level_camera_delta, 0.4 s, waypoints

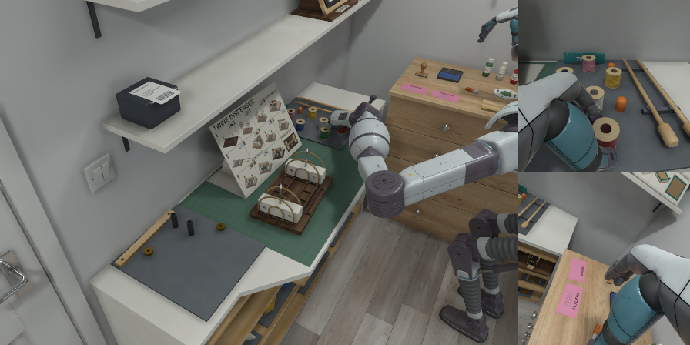R 1023 674 1712, 0 100 0, -69 0 72, 119, tips 21 -14 152, 30 130 154, 6 130 155. L 368 999 1559, 22 82 52, 92 0 -40, 21, tips 21 -29 153, 22 -86 155, 9 -54 83. Base. Camera 1034, 0 63 78, 100 1 0

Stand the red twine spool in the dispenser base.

R500500500t500500500 L497471480494500503485t500492499i501509498m500499496 B500500500
